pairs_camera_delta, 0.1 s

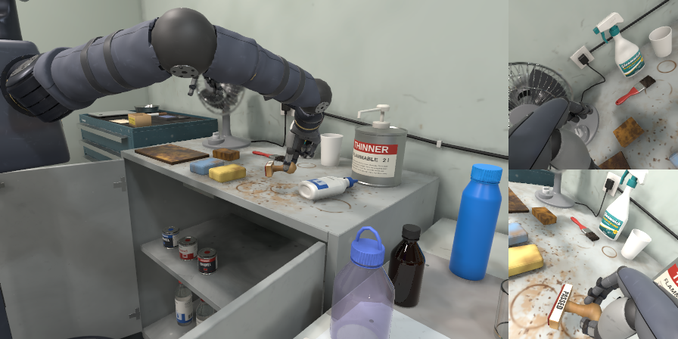R 88 -13 872, -27 89 36, 29 -28 92, 20, tips 16 28 124, 23 60 125, 6 66 126, -10 40 58, -21 40 53. L -162 -259 1125, 0 96 28, -72 19 -67, 96, tips 15 12 123, 21 -106 124, 4 -106 125, -13 -107 122, -28 -104 102. Camera 1202, 0 -96 -28

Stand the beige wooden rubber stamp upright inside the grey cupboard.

R: position x=-1 y=+0 z=-1 grip=-14 thumb thumb_x=+0 thumb_y=+14 thumb_z=-4 index index_x=-1 index_y=-5 index_z=-1 middle middle_x=+0 middle_y=-10 middle_z=-3 ring ring_x=+0 ring_y=+1 ring_z=-2 little little_x=+0 little_y=+1 little_z=-1 | L: position x=+0 y=+0 z=+0
